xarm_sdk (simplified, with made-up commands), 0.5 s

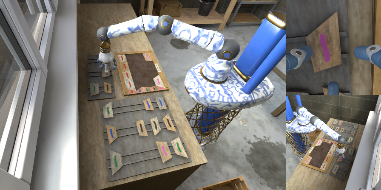R 647 -257 42, -1 1 -100, -77 63 1, 67, tips 0 -41 146, 36 21 146, -37 21 146. Base. Camera 702 587 781, -23 -61 -76, -96 25 10
arm.set_servo_cartesian([646.8, -256.6, 41.6, 179.1, 0.0, -129.4])
arm.set_gripper_position(404)
arm.move_thumb(0.0, -41.2, 146.1)
arm.move_index(35.7, 20.9, 146.1)
arm.move_middle(-37.0, 21.2, 146.2)
base.move(0.0, 0.0, 0.0)

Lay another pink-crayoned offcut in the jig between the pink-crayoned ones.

arm.set_servo_cartesian([656.9, -259.6, 36.3, 179.9, -0.2, -124.3])
arm.move_index(36.0, 21.0, 146.1)
arm.move_middle(-37.4, 22.0, 146.0)
base.move(0.0, 0.1, 0.0)
